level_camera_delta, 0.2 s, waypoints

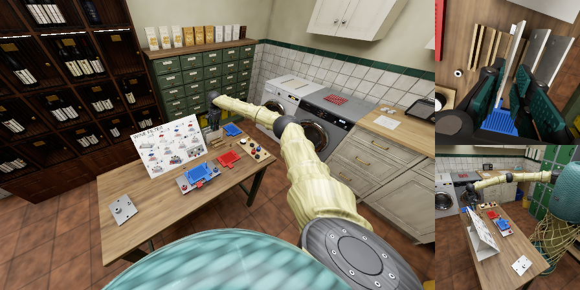R -22 667 866, 0 100 0, -55 0 83, 18. Base. Camera 817, 0 70 71, 100 0 0

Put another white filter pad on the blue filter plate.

R500515500500500500500 B500500500
